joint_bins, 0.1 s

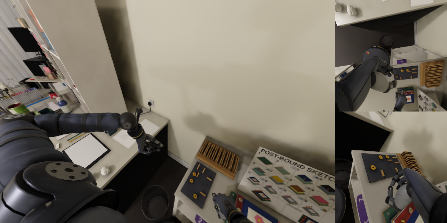R joints -10 30 -34 113 13 -50 9, 356 -116 67, 1 0 -100, 83 55 0, 5, tips 18 32 106, 19 60 108, 7 45 64, -10 42 57, -22 41 52. L joints 29 83 -48 132 83 -58 156, 388 236 305, 33 -81 -49, 19 -45 87, 17, tips 15 -31 125, 24 -62 126, 6 -63 125, -10 -40 66, -21 -39 60. Torso joints 867. Base. Camera 125 42 809, 67 37 -64, 48 -88 0

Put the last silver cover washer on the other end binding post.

125 141 132 128 140 137 126 0 128 128 128 128 128 128 128 128 128 128 128 128 128 128 128 128 128 128 128 128 128 128 44 128 128 128 128 128 128 128 128 128 128 128 128 128 128 128 128 128 128 128
